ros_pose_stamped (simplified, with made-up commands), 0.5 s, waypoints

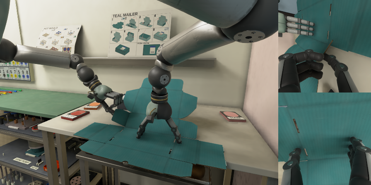R 500 -302 19, 14 2 -99, 1 100 2, 126, tips 0 -76 145, 23 75 146, 0 74 147, -23 74 147. L 570 -84 66, -1 -71 -71, 2 71 -71, 0, tips 0 2 146, 23 -12 108, 0 -11 108, -23 -11 108. Base. Camera -68 -441 315, 91 35 -21, 36 -93 0
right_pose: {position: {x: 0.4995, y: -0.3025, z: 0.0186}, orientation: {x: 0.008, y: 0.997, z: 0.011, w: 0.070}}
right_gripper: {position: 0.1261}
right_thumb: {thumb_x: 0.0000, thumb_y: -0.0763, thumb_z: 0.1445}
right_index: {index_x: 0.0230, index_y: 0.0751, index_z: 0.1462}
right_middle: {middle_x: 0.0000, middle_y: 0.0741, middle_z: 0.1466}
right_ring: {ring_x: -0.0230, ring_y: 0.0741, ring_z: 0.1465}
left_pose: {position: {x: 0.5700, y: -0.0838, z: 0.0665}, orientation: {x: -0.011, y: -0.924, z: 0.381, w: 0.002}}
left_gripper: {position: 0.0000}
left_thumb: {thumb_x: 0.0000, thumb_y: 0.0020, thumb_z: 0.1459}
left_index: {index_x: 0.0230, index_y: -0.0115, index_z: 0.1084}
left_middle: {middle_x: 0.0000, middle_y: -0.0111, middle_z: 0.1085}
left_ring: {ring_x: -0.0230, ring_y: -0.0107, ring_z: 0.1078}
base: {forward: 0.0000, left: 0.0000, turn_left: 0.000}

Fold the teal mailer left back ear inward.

right_pose: {position: {x: 0.4967, y: -0.3025, z: 0.0054}, orientation: {x: 0.004, y: 0.997, z: 0.005, w: 0.071}}
right_gripper: {position: 0.1176}
right_thumb: {thumb_x: 0.0000, thumb_y: -0.0643, thumb_z: 0.1487}
right_index: {index_x: 0.0230, index_y: 0.0606, index_z: 0.1507}
right_middle: {middle_x: 0.0000, middle_y: 0.0736, middle_z: 0.1468}
right_ring: {ring_x: -0.0230, ring_y: 0.0736, ring_z: 0.1468}
left_pose: {position: {x: 0.5709, y: -0.1402, z: 0.0760}, orientation: {x: -0.011, y: -0.924, z: 0.381, w: 0.003}}
left_thumb: {thumb_x: 0.0000, thumb_y: -0.0018, thumb_z: 0.1442}
left_index: {index_x: 0.0230, index_y: -0.0110, index_z: 0.1088}
left_middle: {middle_x: 0.0000, middle_y: -0.0120, middle_z: 0.1085}
left_ring: {ring_x: -0.0230, ring_y: -0.0110, ring_z: 0.1088}
base: {forward: 0.0000, left: 0.0001, turn_left: 0.000}
